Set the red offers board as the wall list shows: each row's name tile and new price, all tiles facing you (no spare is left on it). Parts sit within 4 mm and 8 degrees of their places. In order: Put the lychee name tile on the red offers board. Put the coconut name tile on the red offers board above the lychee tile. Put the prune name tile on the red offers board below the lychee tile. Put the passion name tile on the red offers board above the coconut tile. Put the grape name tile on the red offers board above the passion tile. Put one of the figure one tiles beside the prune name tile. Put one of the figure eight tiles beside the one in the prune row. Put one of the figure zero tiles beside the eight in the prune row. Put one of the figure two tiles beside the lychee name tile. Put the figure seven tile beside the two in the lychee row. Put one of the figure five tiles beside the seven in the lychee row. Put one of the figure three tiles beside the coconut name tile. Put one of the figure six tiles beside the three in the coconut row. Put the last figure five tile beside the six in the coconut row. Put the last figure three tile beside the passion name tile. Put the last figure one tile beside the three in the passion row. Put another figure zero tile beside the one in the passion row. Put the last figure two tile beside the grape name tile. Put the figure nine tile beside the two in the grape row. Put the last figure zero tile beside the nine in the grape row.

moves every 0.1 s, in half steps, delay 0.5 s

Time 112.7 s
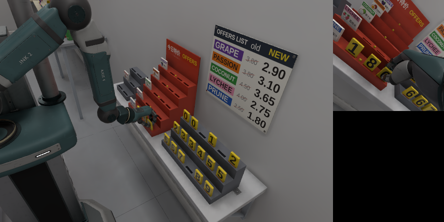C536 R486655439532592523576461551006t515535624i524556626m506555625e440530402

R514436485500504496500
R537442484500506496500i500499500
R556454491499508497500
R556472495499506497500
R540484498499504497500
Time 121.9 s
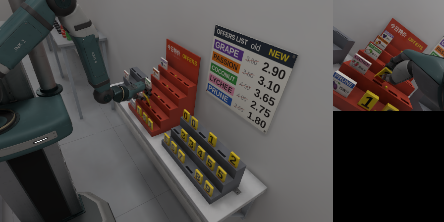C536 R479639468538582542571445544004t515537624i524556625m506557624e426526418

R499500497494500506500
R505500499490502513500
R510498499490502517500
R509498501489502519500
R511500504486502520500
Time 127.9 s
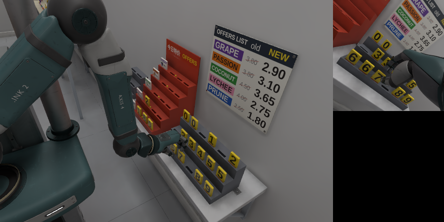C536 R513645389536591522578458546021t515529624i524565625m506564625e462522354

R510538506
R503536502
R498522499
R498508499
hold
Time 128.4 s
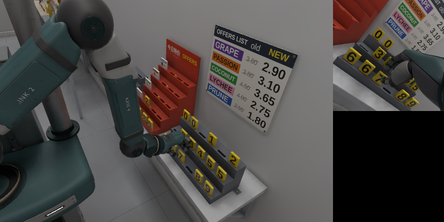C536 R518649392536591522578458547021t515529624i524565625m506564625e464525355

hold
Rt500504500i500495500m500496500
hold
Rt500504500i500495500
Rt500504500i500494500m500496500
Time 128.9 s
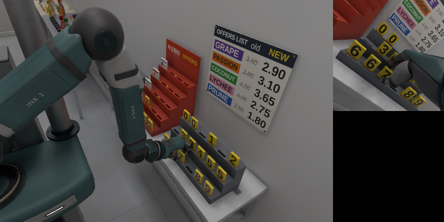C536 R518655392536591522578458546021t515529624i524565625m506564625e468531358

Rt500504500i500495500
Ri500494500m500496501
Rt500504500i499494499m500496500
Rt500499500i499499499m500495500
Rm500495500
R500500500t500505498i499497499m500499499
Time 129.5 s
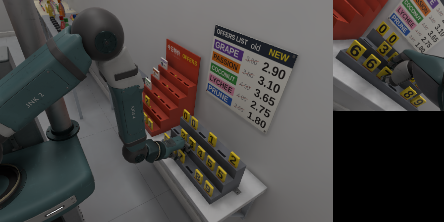C536 R518655392536591522578458546011t515533624i524559626m506560625e468531358

Rt501510497i499494499m500499498
Rt501513496i499493498m500497497
R500498500t501512497
R498486499
R497472498
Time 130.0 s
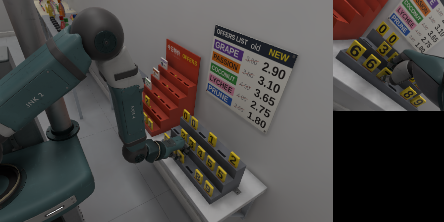C536 R518655392536591522578458546007t515533625i524555625m506555626e468531358

R493464496
R490460494503500499500
R490446494505502499500
R492432498509504501500
R494424522512500500500
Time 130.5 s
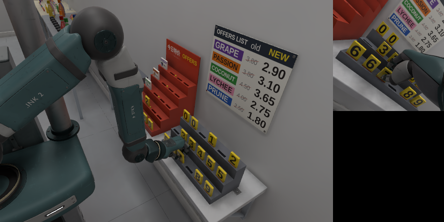C536 R518654392536591522578458546004t515536624i524554626m506555625e468530357

R492426549512496500500
R494434566513492501500
R495446569512492500500
R499466557509494501500
R503484543506496501500
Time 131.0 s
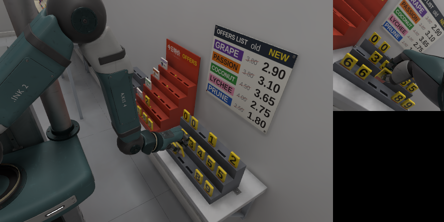C536 R516641391536590524579456544004t515536624i524554625m506555625e460520353

R502494524
hold
hold
hold
B499500500
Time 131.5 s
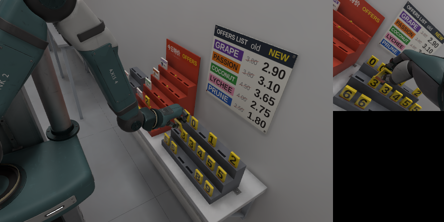C536 R515625406535587535577452543004t515536624i524554625m506555625e450512353

B492500500
B479500500
B464500500
B452500500
B443500501
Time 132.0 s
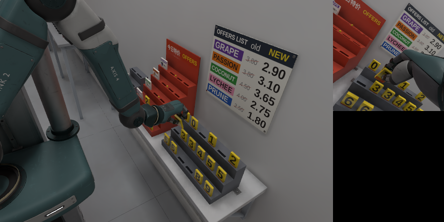C536 R515625409534587537576452543004t515536624i524554625m506555625e450512354

B439500501
B439500500
B443500500
B451500500
B464500500
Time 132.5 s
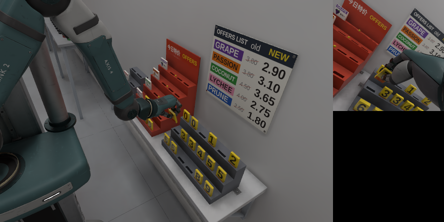C536 R508625421534587537576452543004t515536624i524554625m506555625e443512365

B479500500
hold
hold
hold
hold
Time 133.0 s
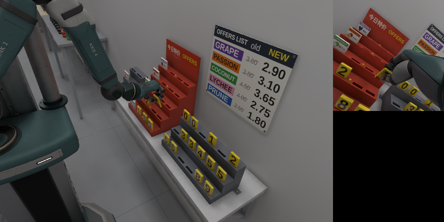C536 R492625447534587537576452543004t515536624i524554625m506555625e428512391

hold
Rt502511496i499495499
hold
hold
R494504510502498501500
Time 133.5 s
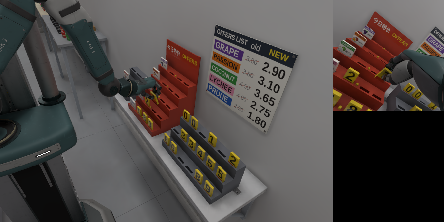C536 R490625451534587537576452543004t515536624i524554625m506555625e425512395

R489510519503496499500
R491530520504498500500
R495550513507500500500
R499556506507500500500
R499550502504502500500
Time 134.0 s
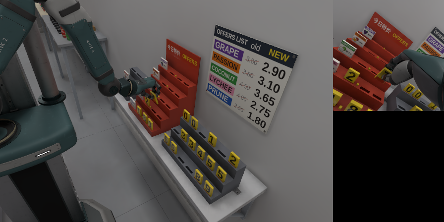C536 R490625451534587537576452543004t515536624i524554626m506555625e425512395

R498534499
R498522499
R497512498
R495508497
R493506496
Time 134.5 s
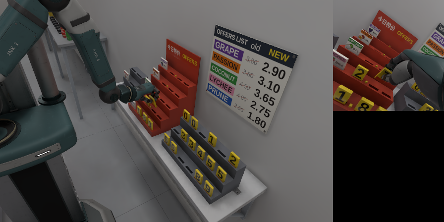C536 R488634455533585541576450542004t515536624i524554626m506555625e430520401

R493504496500500500500
R493502496
R493502496
R498500496497500505500
R505500499491502511500
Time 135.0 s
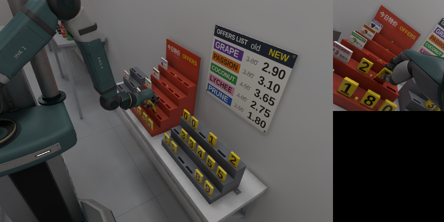C536 R488640454533585542576450541004t515536624i524554626m506555625e433524404

R509498501490502517500
R511498502489502519500
R511500504485502521500
R512504507483500520500
R509508508487496506500
